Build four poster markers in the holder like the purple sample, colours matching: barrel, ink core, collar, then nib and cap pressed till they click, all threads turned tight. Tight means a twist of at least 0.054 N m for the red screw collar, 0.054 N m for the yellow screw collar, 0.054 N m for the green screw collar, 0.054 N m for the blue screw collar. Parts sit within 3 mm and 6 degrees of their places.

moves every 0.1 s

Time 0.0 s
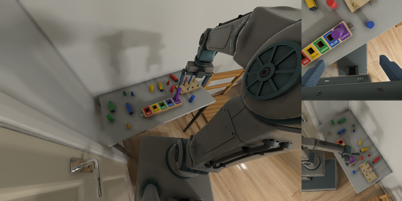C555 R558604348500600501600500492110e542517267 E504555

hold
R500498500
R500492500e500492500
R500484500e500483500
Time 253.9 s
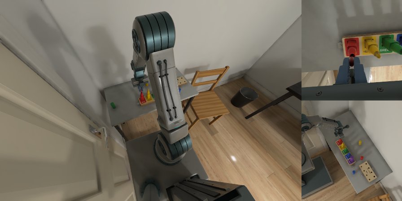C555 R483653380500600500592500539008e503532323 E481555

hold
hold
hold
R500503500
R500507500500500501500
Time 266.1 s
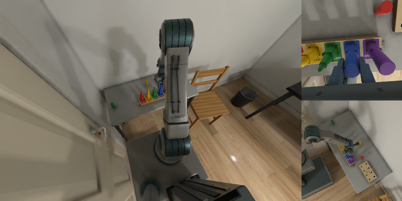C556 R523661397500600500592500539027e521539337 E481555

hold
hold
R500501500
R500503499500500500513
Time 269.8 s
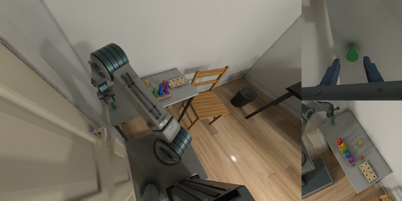C555 R421670365500600500592500539046e469552323 E481555

R501507501
R501516501
R501526501
R501529500
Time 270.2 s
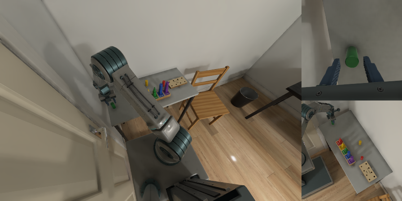C555 R422676365500600500592500539046e467555325 E481555

R501525500
R501517500
R501508500
hold
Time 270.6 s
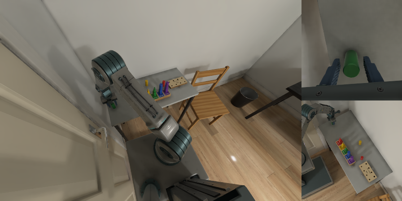C555 R422684365500600500592500539046e464560327 E481555

R500500500
R500500500500500500460
R500500500500500500460
R500500500500500500460
hold
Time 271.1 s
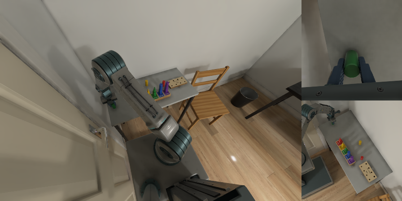C555 R422684365500600500592500539027e464560327 E481555

hold
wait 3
R501489500
R503476501
R511459504500500499500
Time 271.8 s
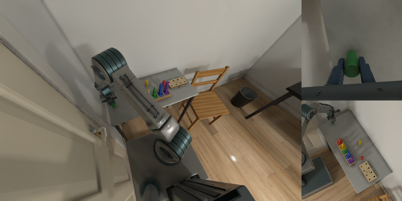C555 R423678365500600500592500539027e466557326 E481555

R523451507500500498500
R536450512501500498500
R547457515501500498500
R555465517501500497500
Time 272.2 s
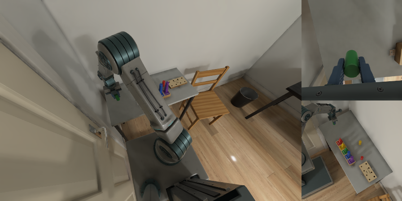C555 R438659370502600501592497539027e478543322 E481555

R558471518501500496500
R560474518
R561475519501500497500
R562476519501500497500
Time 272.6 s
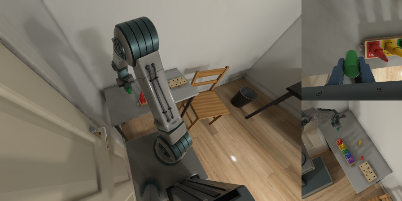C555 R463648378507600503592493539027e492534319 E481555

R560477519501500496500
R561477519501500496500
R561477519501500497500
R562482519501500497500
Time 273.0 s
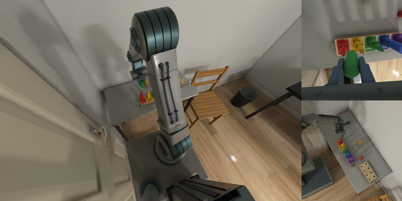C555 R489639385511599504592488539027e503529317 E481555

R561491518
R551513515501500498500
R538533511501500498500
R520538506
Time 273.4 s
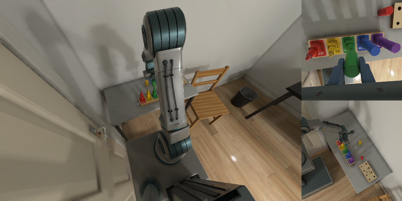C555 R507643390513599505591486538027e509530322 E481555

R506531502
R500517499
hold
hold
hold
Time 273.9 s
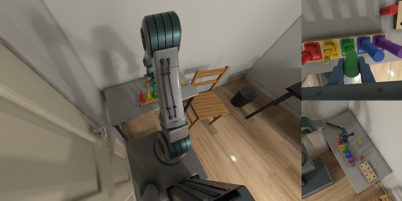C555 R509652391514599506591485538027e508533326 E481555

R500504499
R500509499501500500500
R500511499
R500510499
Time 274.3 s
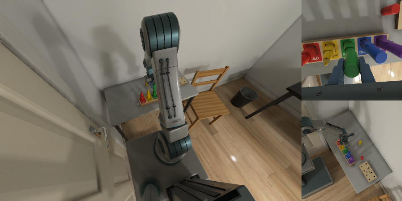C555 R509655391514599506591485538027e507534327 E481555

R499509499
R499508500
R499505500
R500502500
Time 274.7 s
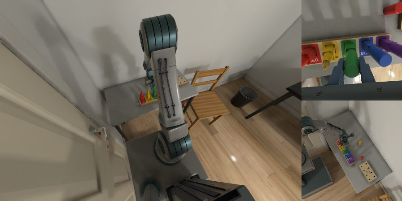C556 R508658390514599506591485538027e507535329 E481555

R501500500
R502500501
R503500502
R503501502
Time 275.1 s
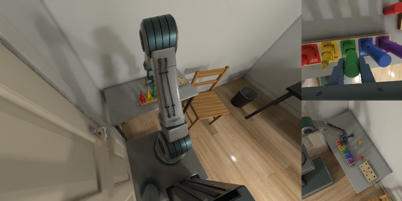C555 R509658391514599506591485538027e507535329 E481555

R503501501498500503500
R502502500497500506500
R501502500496500509500
R500503500496500509500
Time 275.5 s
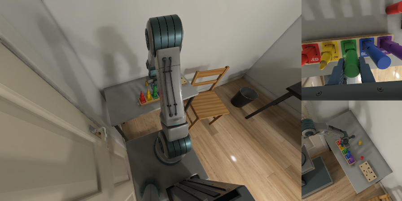C555 R510659391507600503592493539027e512536331 E481555

R499502500498500506500
hold
hold
hold
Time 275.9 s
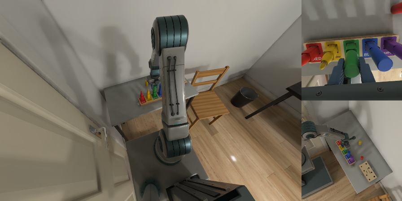C555 R509659391501600501592498539027e515536333 E481555

R501505500499500501500
R501510499
R500511500
R500509500
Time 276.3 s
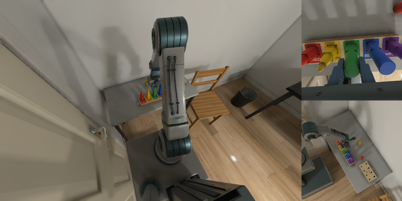C556 R510662391501600500592499539027e515537334 E481555

R500509500
R500511500
R500512500
hold
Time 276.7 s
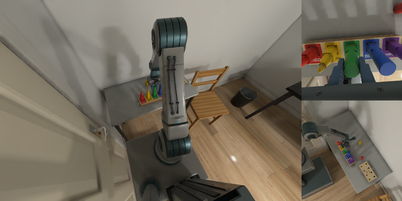C555 R509662392501600501592499539027e515538336 E481555

hold
R500504500
R500497500
R500495500
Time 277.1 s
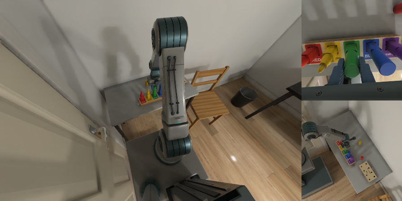C556 R509662391501600500592499539027e515537334 E481555

hold
hold
hold
R500502500
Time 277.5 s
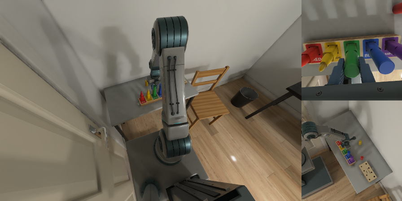C556 R509661391501600500592499539027e515537334 E481555

R501504499500500500513
hold
hold
hold
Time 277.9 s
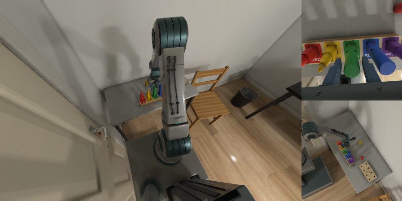C555 R510662391501600500592499539040e515537334 E481555

hold
hold
R500489500
R499477501
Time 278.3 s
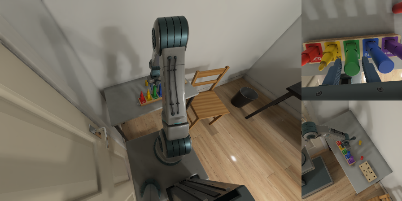C556 R510659391501600500592499539040e516537333 E481555

R496462509
R491459519500500500506
R483480535
R477509547e484528533
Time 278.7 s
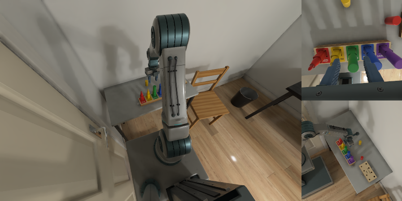C555 R505647402500600501592499539046e515535331 E481555

R474532552
R475539550
R478541546
R480539543500500501500
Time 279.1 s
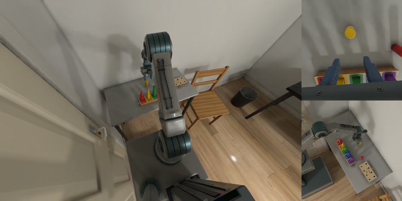C555 R495662422501600500592500539046e508553349 E481555

R483532535
R489523524
R494512512
hold
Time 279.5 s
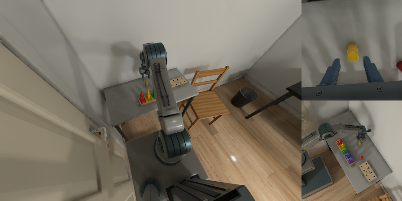C556 R491670430500600499592500539046e505567357 E481555

hold
hold
R501507500
R502516500
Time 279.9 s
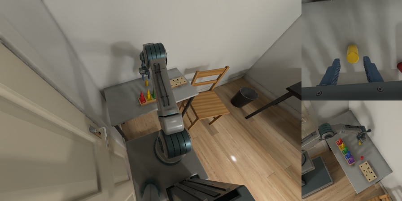C555 R491672430500600500592500539046e505567358 E481555

R502525500
R502528500
R501524500
R500517499
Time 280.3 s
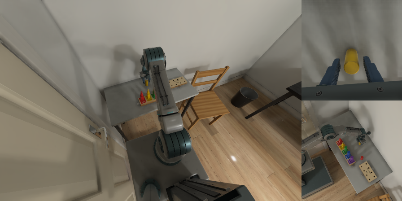C556 R492682430500600500592500539046e505573360 E481555

R500508500
R500503500
hold
R500500500500500500460
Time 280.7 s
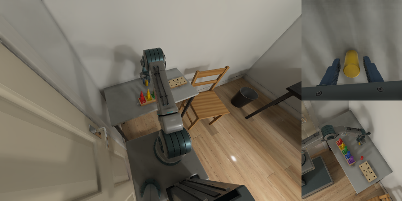C555 R491684430500600500592500539046e505574361 E481555

R500500500500500500460
R500500500500500500465
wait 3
R500490499
R500480496500500499500
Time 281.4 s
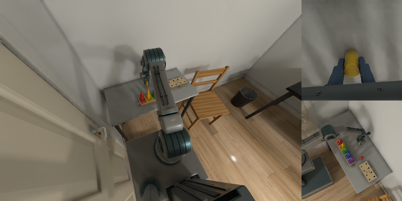C556 R491684430500600500592500539027e505573361 E481555

R501468485501500498500
R503463472501500497500
R504460461501500497500
R504462455501500496500
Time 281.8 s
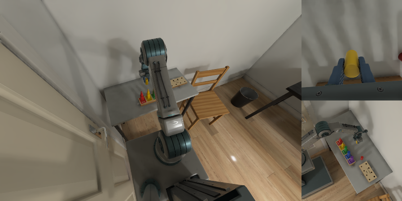C555 R492668420503600502592497539027e504557351 E481555

R504463452501500495500
R504463452501500495500
R505462452501500495500
R505465453501500495500
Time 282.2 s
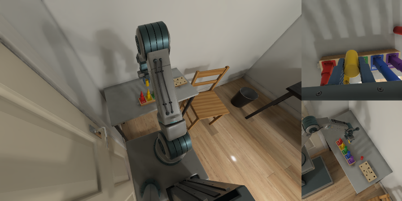C555 R494653400509599504592490539027e503539333 E481555

R504475456501500496500
R503489462501500497500
R502506477
R500516491
